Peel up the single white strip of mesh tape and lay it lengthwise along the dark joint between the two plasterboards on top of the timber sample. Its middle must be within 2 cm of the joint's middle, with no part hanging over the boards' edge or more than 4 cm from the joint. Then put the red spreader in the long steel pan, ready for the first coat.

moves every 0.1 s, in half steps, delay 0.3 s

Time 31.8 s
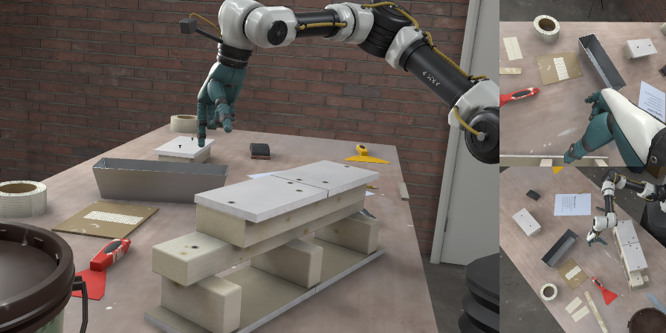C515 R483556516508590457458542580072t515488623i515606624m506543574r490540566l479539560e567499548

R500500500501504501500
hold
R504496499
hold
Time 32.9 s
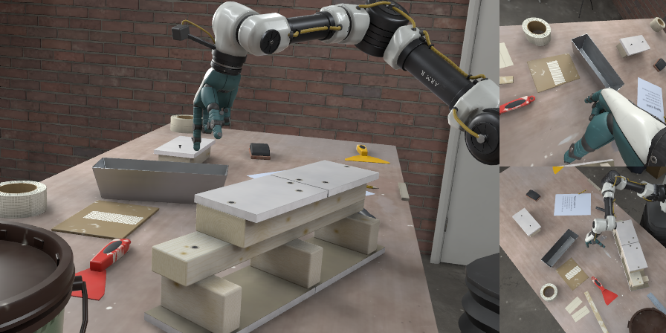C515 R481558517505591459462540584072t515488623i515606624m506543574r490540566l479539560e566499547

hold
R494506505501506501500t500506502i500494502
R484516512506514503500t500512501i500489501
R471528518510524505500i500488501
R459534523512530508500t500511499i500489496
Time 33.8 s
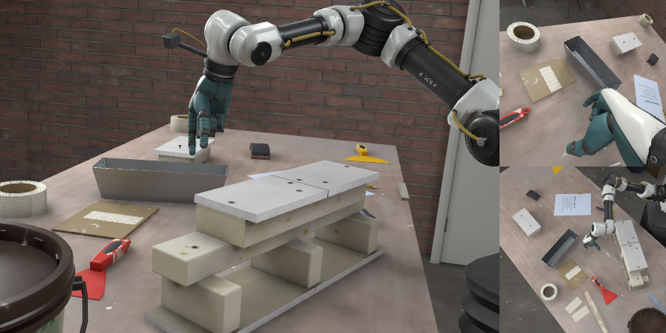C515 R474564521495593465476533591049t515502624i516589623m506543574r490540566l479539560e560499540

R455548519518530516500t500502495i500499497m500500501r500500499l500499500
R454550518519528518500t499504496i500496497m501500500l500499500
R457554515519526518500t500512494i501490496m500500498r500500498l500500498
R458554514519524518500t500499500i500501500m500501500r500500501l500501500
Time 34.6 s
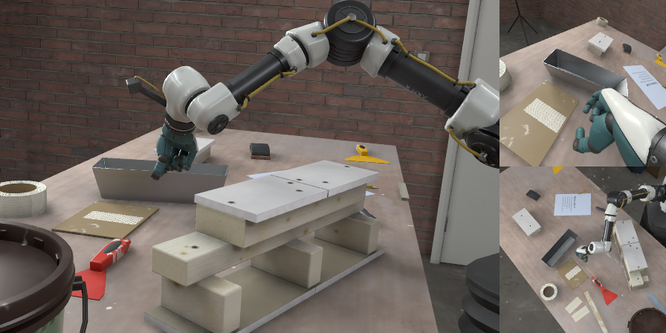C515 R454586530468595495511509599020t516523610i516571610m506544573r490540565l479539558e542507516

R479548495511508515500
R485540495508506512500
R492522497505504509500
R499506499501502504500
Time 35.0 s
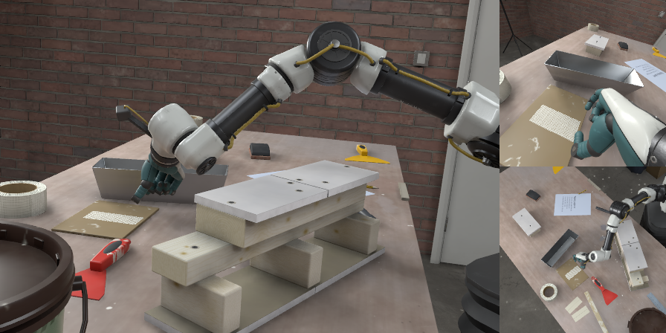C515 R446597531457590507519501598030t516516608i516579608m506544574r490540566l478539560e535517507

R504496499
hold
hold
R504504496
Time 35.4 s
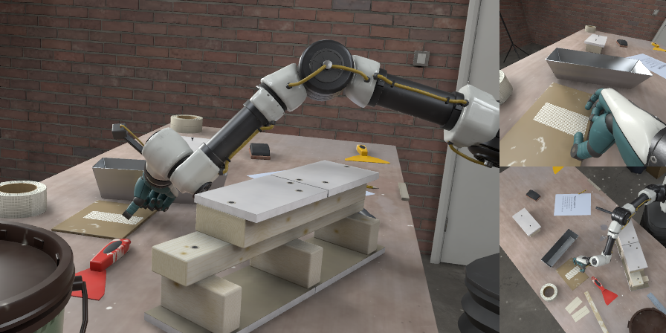C515 R444602530453588511522500598031t516515608i516579608m506544574r490540566l478539560e534520504

R505514493
R506518492
R504514496
R504512499
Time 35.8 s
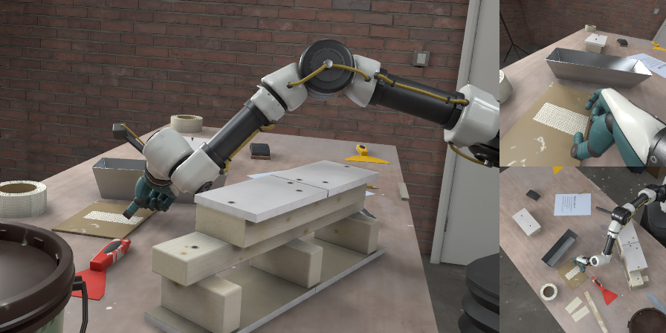C515 R444603530453588511522500598031t516515608i516579608m506544574r490540566l478539560e534521503

R504510499
R504504499
hold
Rt499499500
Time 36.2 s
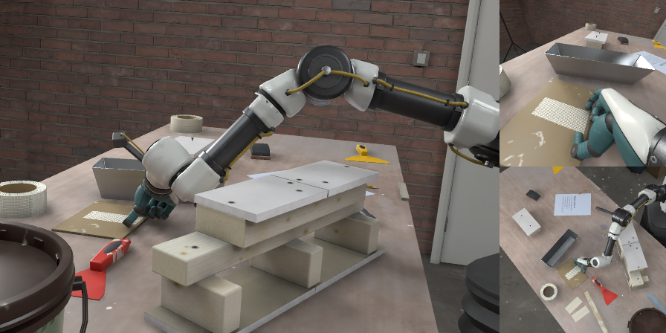C515 R444607529453588511522500598031t516515608i516579608m506544574r490540566l478539560e533523502

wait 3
R506504500t499503499i500495500
Rt500504499i501495500
R504504502
Rt500505500i500501500
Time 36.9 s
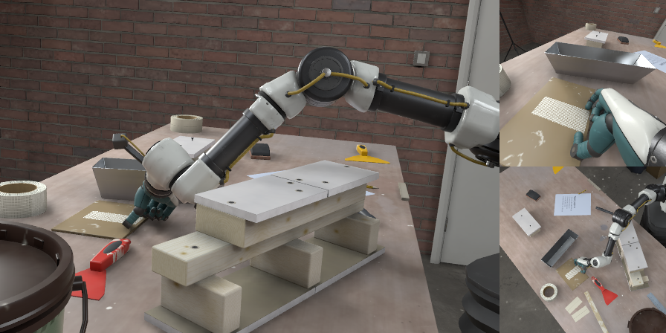C515 R445607529453588511521500598030t517516607i516578608m506544574r490540566l478539560e533523502

Rt500502500i500497500
Rt500509498i501491497m500500497r500500498l501500498
Rt500514496i502483495r500500497
R503502500t501517495i503482493m500500497l501500497
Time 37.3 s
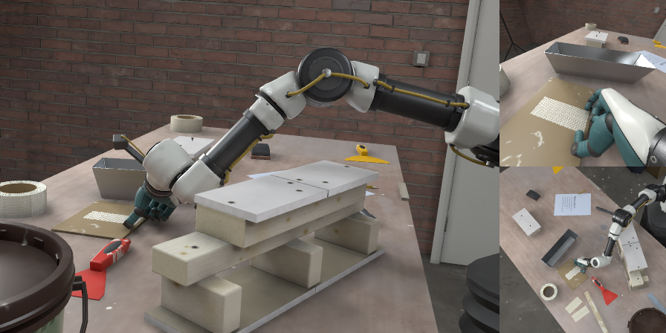C515 R445607529453588511521500598026t517519606i516577607m506544574r490540566l478539560e533524502

Ri503482494m500500497r500500497
Rm500500497r500500497l501500497
Rm500500497r500500497
hold
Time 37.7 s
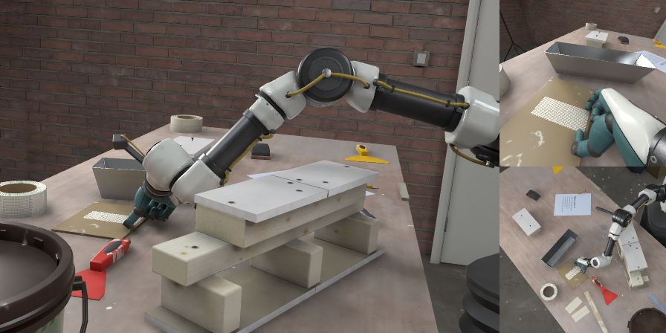C515 R445607529453588510521500598026t517519607i517577607m506544571r490540563l479539557e533524502

Rm500500497r500500497l500500498
hold
hold
R504498502m500500497r500501498l500501498
R504496502
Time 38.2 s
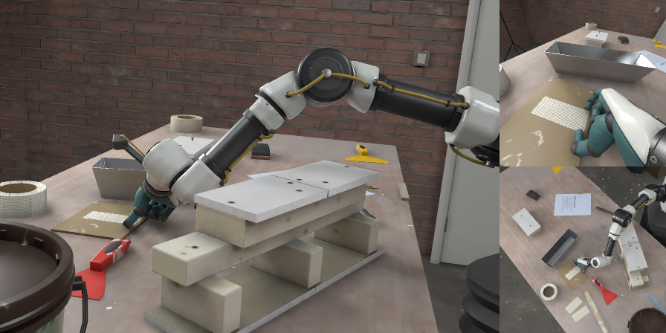C515 R445607529453588510521500598026t517520607i517577607m506544566r490540559l479539553e533524502

R503494500
R503492500m500501499r499501499l500501499
R504490499
R506486500
R506486500t500517494r500502499l500501500
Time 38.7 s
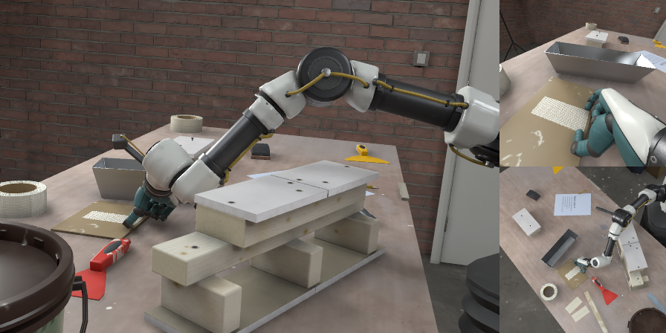C515 R444607529453588510521500598026t517519607i517577608m506544563r490541557l479540551e533523502

R503484500
R500486500
R500484500
R500484500
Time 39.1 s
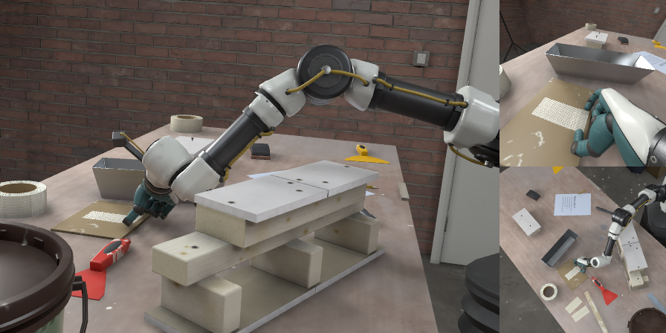C515 R444605529453588510522500598026t517519607i517576608m506545563r490542556l478542551e533522503

R499480501
R497480500
R496478501
R496480501
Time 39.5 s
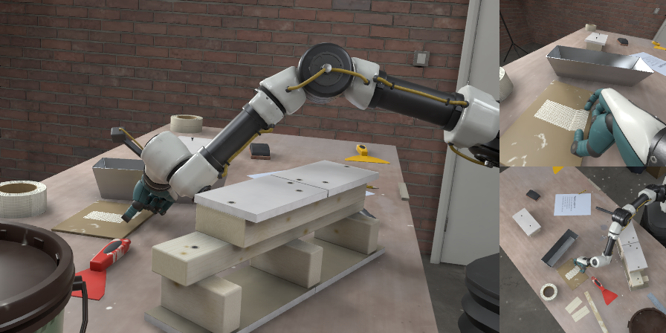C515 R444603529453588510522500598026t517519607i517576608m506545563r490543556l478542551e533521503

R494478503
R494476503
R493472501t500515495i502483494
R491468502t499510496i501488496m500501499
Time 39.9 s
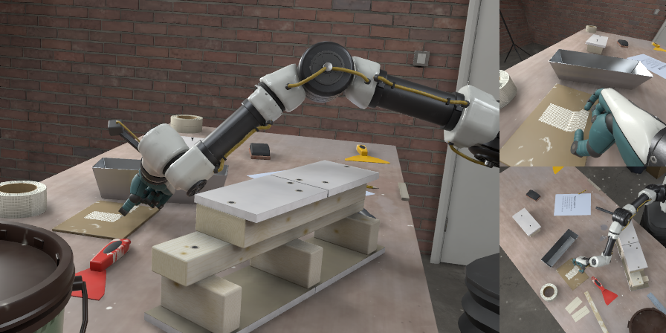C515 R442600530453588510522500598026t517519607i517576608m506545563r490543556l478542551e533521502

R491466502t499508497i501490497
R491464502t500510496i502488496
R493456501t500512496i502487495
R496446501t500514496i502485495m500499501
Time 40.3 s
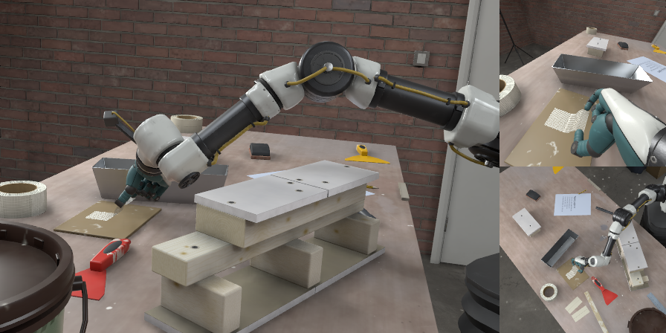C515 R440595530453588510522500598027t517519607i516576608m506545562r490543556l478542551e533521501

R503434500500498500500t500515495i502483494
R511420498t501517494i503482493
R520426495501490499500
R526448493500476497500
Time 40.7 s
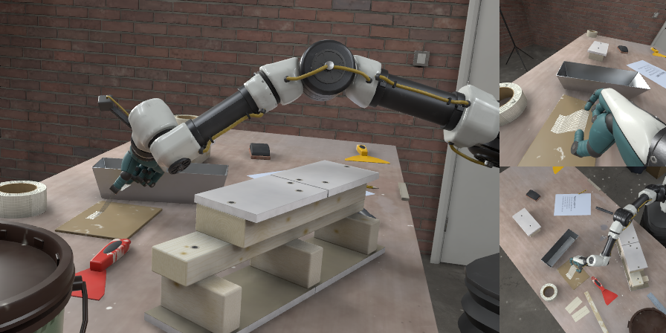C515 R437587531453588510521500598027t516519607i516576608m506545562r490543556l478542551e534518501

R529472490499464496500
R532482487499460496500
R529484484500460494500
R529484484500460494500
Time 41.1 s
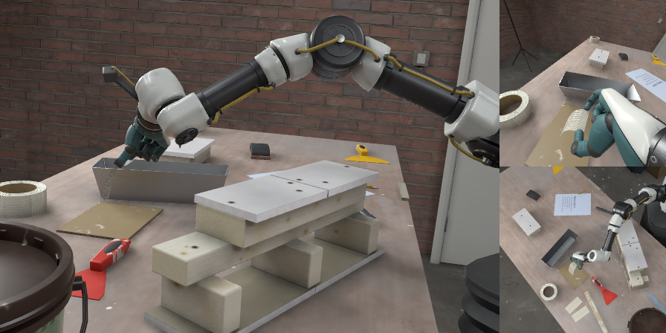C515 R441575529454588506511499599026t517519607i517576608m506545563r490543556l478542551e540506511

R528484483500458494500
R529486484499458496500
R528486486500460494500
R528484486502460496500
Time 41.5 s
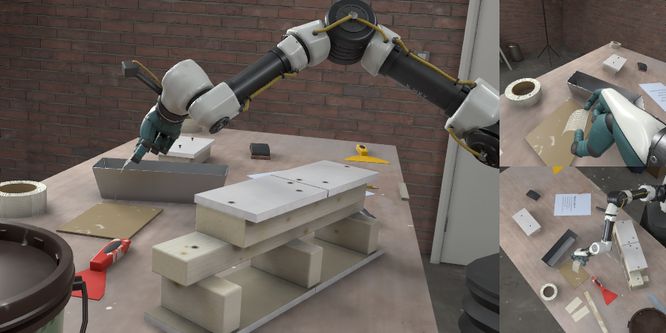C515 R446572526457590493483499599026t517519607i517576608m506545563r490543556l478542551e548503526

R526484484502460496500
R528484483502460496500
R528484483502460496500
R529484484502460496500
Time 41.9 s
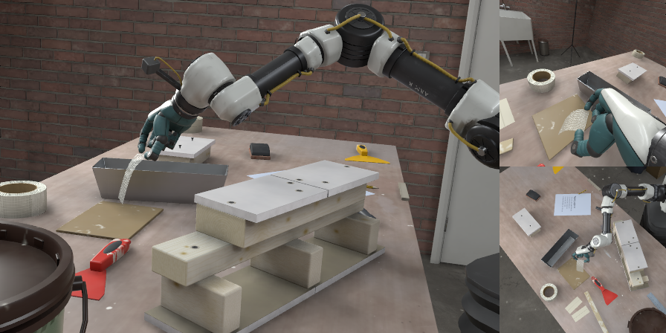C515 R451570523464592483456500590026t517519607i517576608m506545563r490543556l478542551e555507541

R528486486503460497500
R525486486504462496500
R522488486503466497500
R518488490503474497500
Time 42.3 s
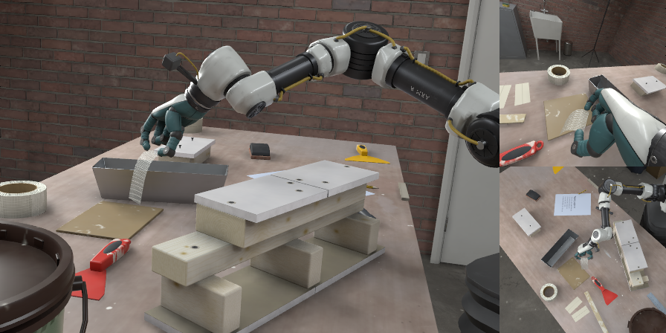C515 R456568520473593475434501575026t517519607i517576608m506545563r490543556l478542551e561516552

R512492492501484499500
R507494496
hold
hold
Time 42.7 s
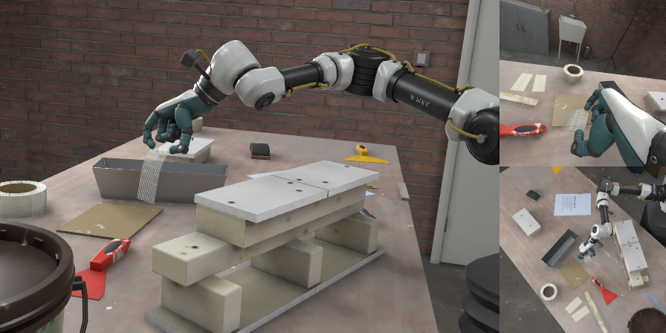C515 R460566517480594472419500559026t517519607i517576608m506545563r490543556l478542551e563523557

hold
R503492500
R503484500e501488501
R503470500e503468500
R504454499e504448499
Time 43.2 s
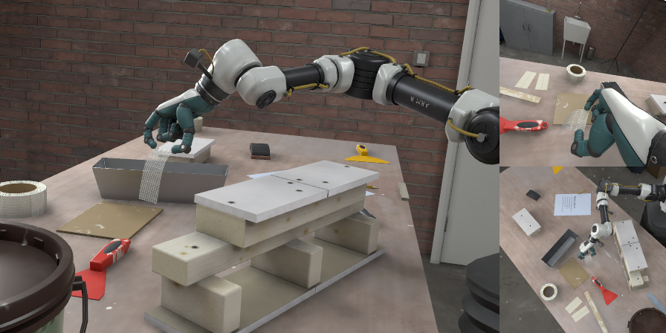C515 R461566517481594472418500558026t517519607i517576608m506545563r490543556l478542551e563524557

R504448499e506440497
R504454499499500501500e504446496
R503456500e503444497
R503454500e502438496
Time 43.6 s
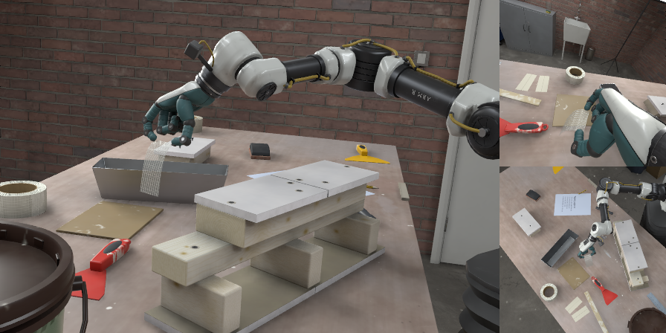C515 R461560517480594472418500558026t517519607i517576608m506545563r490543556l478542551e564515556

R503448500e502430493
R503450497e502434493
R503446497e500434492
R503450497e500438494
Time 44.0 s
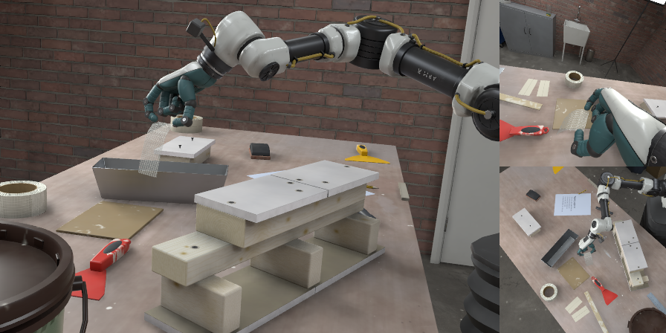C515 R461551517480594471418500558026t517519607i517576608m506545563r490543556l478542551e565502555

R501450499e500440494
R501452499e500442494
R501450499501500499500e499442493
R501454499e500450494
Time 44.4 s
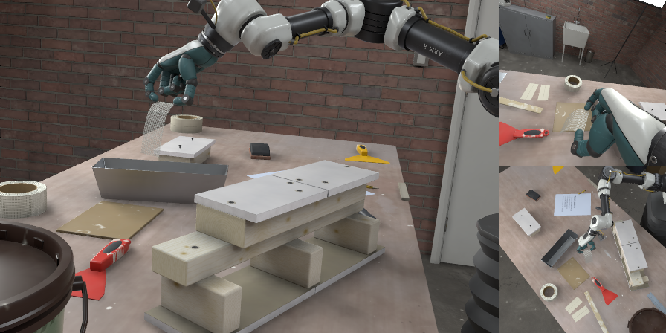C515 R461541517480594471418500558026t517519607i517576608m506545563r490543556l478542551e565489554

R503462497e499460499
R503462497e500462500
R501460499e499460499
R501460499e499460499
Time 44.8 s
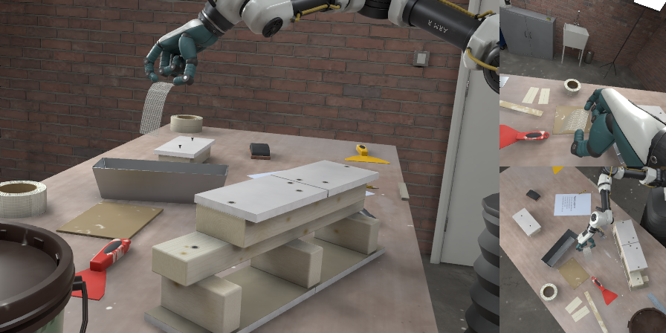C515 R461532517481594472418501558026t517519607i517576608m506545563r490543556l478542551e565478552

R503462497e497462500
R503468497e497466503
R503478497e497476503
hold
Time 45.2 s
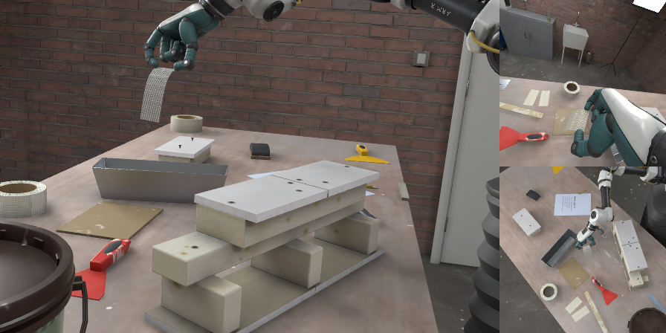C515 R461525517481594472418501558026t517519607i517576608m506545563r490543556l478542551e565469552

hold
hold
hold
hold
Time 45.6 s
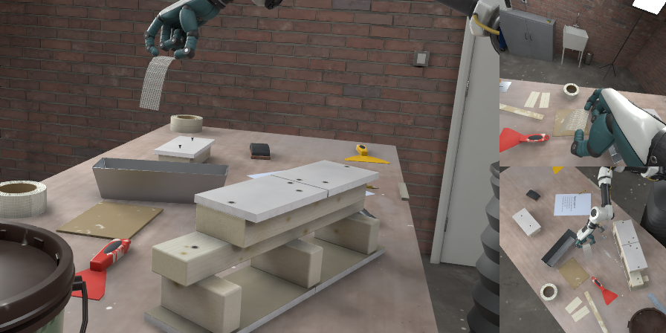C515 R461522517481594472418501558026t517519607i517576608m506545563r490543556l478542551e565466552

R513504496496494496500
R523516493492488491500
R535530488485482487500
R541536482482478484500
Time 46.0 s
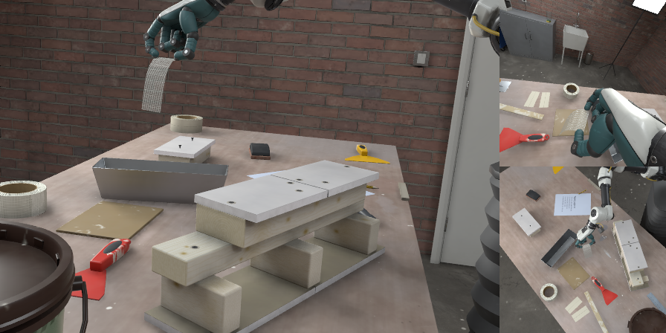C515 R461522517481594472418501558026t517519607i517576608m506545563r490543556l478542551e565467553

R547538471480472483500
R547534463480468483500
R546528453478466488500
R545520448479466489500
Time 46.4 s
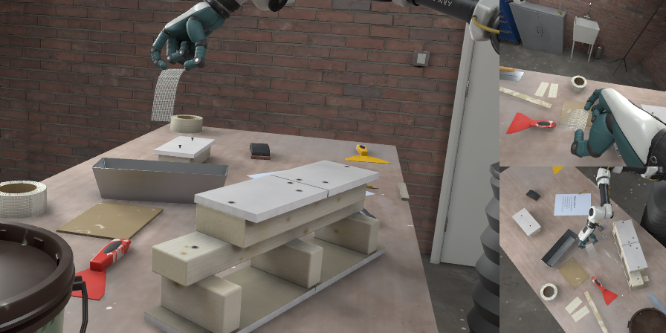C515 R468529514494592461412514546026t517519607i517576608m506545563r490543556l478542551e567477559

R544516444479466492500e502582509
R541510441479466495500e500550506
R540506437479464498500
R540502440479466500500
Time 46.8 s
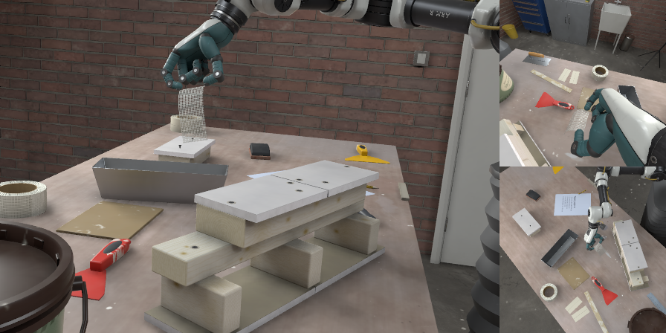C515 R477534505512585449406527522026t517519607i517576608m506545563r490543556l478542551e568491563

R541496438477466502500e497512500
R540492440479466503500
R540488440478466506500
R538484438477466507500
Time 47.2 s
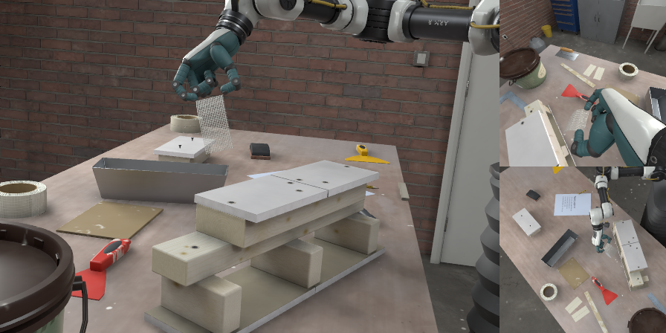C515 R485536493527576441405530495026t517519607i517576608m506545563r490543556l478542551e568496563

R538478441477468507500
R538476441478468509500
R539478448478468509500
R545486457478470509500
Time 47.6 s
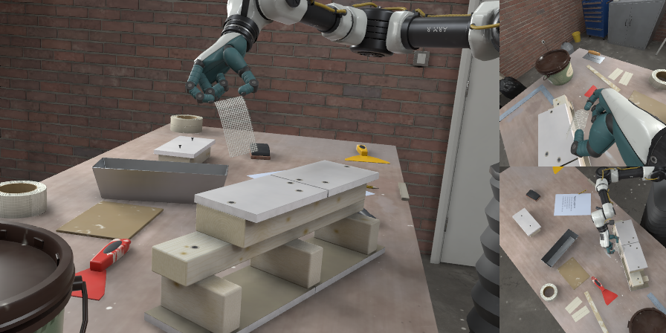C515 R493534481538569438408523469026t517519607i517576608m506545563r490543556l478542551e567506561

R551500473478470506500
R559516490480470502500
R562530503480472499500
R560538510482474498500
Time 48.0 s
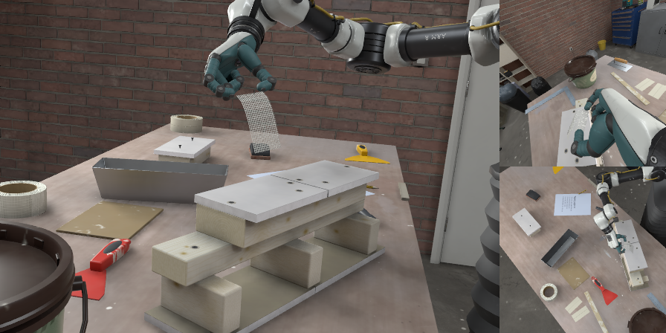C515 R502530472548562437416511447026t517519607i517576608m506545563r490543556l478542551e566508561

R555538510483478496500
R551538508486478496500
R544534506489482497500
R535528506490484498500
